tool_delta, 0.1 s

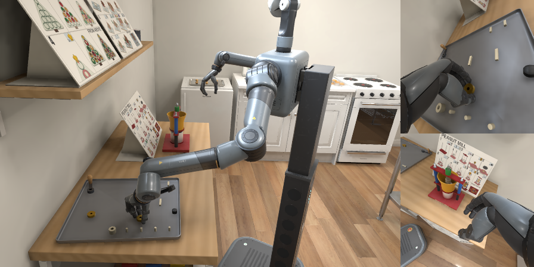R 78 467 1708, 21 94 -27, -98 21 -4, 40, tips 17 18 124, 26 75 125, 6 75 124, -15 75 121. L -201 718 864, -1 100 0, 63 1 -78, 30, tips 16 -23 124, 26 -70 125, 6 -70 125, -13 -40 67. Base. Camera 739, 1 40 92, 100 -3 0

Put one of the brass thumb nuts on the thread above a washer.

R500500500500500500499t500500500i500500500m500500500r500500500 L500500500500500500491t500496500i499506500m500505500r500500500 B500500500
